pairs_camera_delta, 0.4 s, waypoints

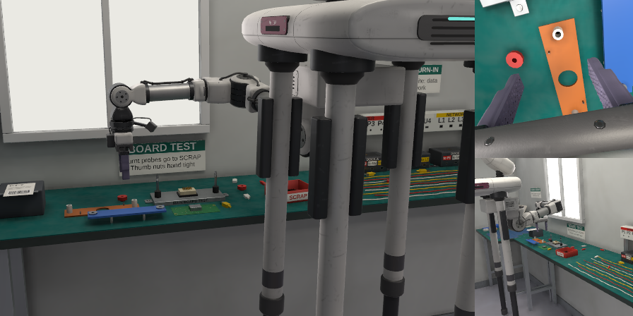R -330 40 1561, 0 97 24, 29 23 -93, 75. Base. Camera 520, 1 -97 -23

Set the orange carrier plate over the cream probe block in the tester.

position x=-60 y=+25 z=-25 rotation rx=+0.3 ry=+0.0 rz=-0.2 | base forward=+0 left=+0 turn_left=+0.0
